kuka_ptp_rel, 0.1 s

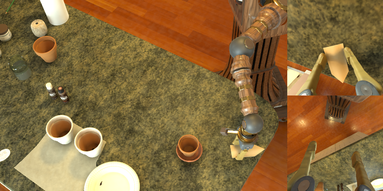R joints 136 5 83 83 134 93 -104, 362 41 1196, 0 0 -100, 0 100 0, 100. L joints 108 36 -70 58 70 -74 83, 351 733 927, 16 -2 -99, -13 -99 0, 51. Torso joints 375. Camera 692 1385 2404, -1 -56 -83, -98 17 -11

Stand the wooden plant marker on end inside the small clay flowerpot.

L: PTP_REL {A1 3.14, A2 -1.01, A3 -0.19, A4 2.79, A5 1.42, A6 1.37, A7 -1.07}
L: GRIP(43.8)
